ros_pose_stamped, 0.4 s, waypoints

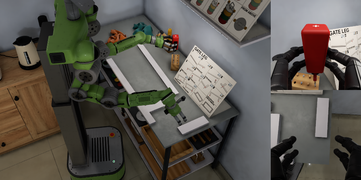R 554 -252 160, 34 16 -93, 43 -90 0, 89, tips 19 -53 147, 18 52 147, -18 53 147, -18 -53 146. L 658 321 243, 97 -10 -24, -10 -100 0, 34, tips 18 24 144, 18 -26 145, -18 -26 145, -18 24 145. Base. Camera 205 -1225 1463, 7 68 -73, 99 -11 -1
right_pose: {position: {x: 0.5536, y: -0.2516, z: 0.1597}, orientation: {x: -0.958, y: -0.214, z: -0.186, w: 0.043}}
right_gripper: {position: 0.0895}
right_thumb: {thumb_x: 0.0189, thumb_y: -0.0531, thumb_z: 0.1466}
right_index: {index_x: 0.0184, index_y: 0.0524, index_z: 0.1467}
right_middle: {middle_x: -0.0184, middle_y: 0.0526, middle_z: 0.1467}
right_ring: {ring_x: -0.0184, ring_y: -0.0527, ring_z: 0.1464}
left_pose: {position: {x: 0.6581, y: 0.3206, z: 0.2429}, orientation: {x: 0.785, y: -0.038, z: 0.617, w: 0.032}}
left_gripper: {position: 0.0343}
left_thumb: {thumb_x: 0.0176, thumb_y: 0.0241, thumb_z: 0.1443}
left_index: {index_x: 0.0184, index_y: -0.0262, index_z: 0.1448}
left_middle: {middle_x: -0.0184, middle_y: -0.0260, middle_z: 0.1448}
left_ring: {ring_x: -0.0184, ring_y: 0.0244, ring_z: 0.1447}
base: {forward: 0.0000, left: 0.0000, turn_left: 0.000}

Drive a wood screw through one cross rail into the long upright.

right_pose: {position: {x: 0.5533, y: -0.2519, z: 0.1598}, orientation: {x: -0.958, y: -0.214, z: -0.187, w: 0.043}}
right_thumb: {thumb_x: 0.0189, thumb_y: -0.0532, thumb_z: 0.1466}
right_index: {index_x: 0.0184, index_y: 0.0527, index_z: 0.1467}
right_middle: {middle_x: -0.0184, middle_y: 0.0529, middle_z: 0.1467}
right_ring: {ring_x: -0.0184, ring_y: -0.0528, ring_z: 0.1464}
left_pose: {position: {x: 0.6686, y: 0.3194, z: 0.3106}, orientation: {x: 0.785, y: -0.038, z: 0.618, w: 0.032}}
left_gripper: {position: 0.0193}
left_thumb: {thumb_x: 0.0180, thumb_y: -0.0202, thumb_z: 0.1172}
left_index: {index_x: 0.0184, index_y: 0.0335, index_z: 0.0959}
left_middle: {middle_x: -0.0184, middle_y: 0.0340, middle_z: 0.0959}
left_ring: {ring_x: -0.0184, ring_y: -0.0335, ring_z: 0.0987}
base: {forward: 0.0000, left: 0.0001, turn_left: 0.000}
